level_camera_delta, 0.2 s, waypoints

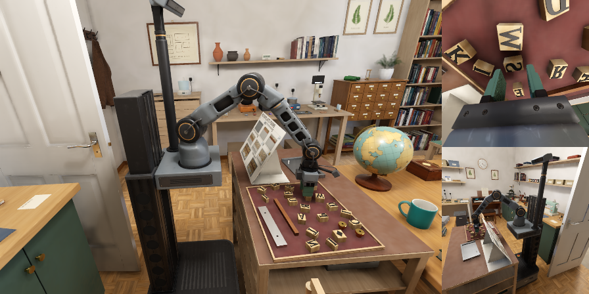R 344 521 763, 1 100 -1, -15 0 -99, 41. Base. Camera 574, -1 38 93, 100 3 0

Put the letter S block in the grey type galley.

R500512501500500500500
